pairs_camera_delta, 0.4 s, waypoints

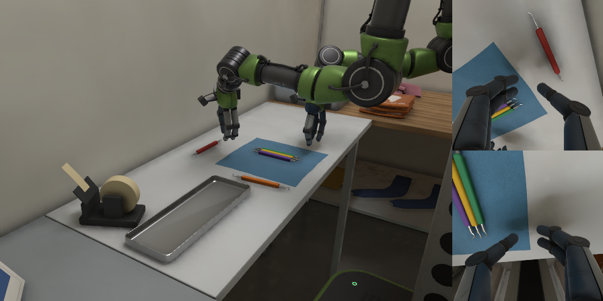R 265 -38 1175, 0 92 39, 55 -33 77, 30, tips 0 -24 146, 12 23 146, -12 23 146. L 1 -55 1148, 1 88 48, -34 -45 83, 30, tips 0 24 145, 12 -23 147, -12 -23 147. Base. Camera 470, 1 -92 -39

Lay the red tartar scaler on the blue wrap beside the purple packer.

R: position x=+0 y=+0 z=+0 grip=-1 thumb thumb_x=+0 thumb_y=+0 thumb_z=+0 index index_x=+0 index_y=+0 index_z=+0 middle middle_x=+0 middle_y=-1 middle_z=+0 | L: position x=-61 y=-11 z=+25 rotation rx=-5.4 ry=-18.4 rz=-7.9 grip=-1 thumb thumb_x=+0 thumb_y=+0 thumb_z=+0 index index_x=+0 index_y=+0 index_z=+0 middle middle_x=+0 middle_y=+0 middle_z=+0 | base forward=+0 left=+0 turn_left=+0.0
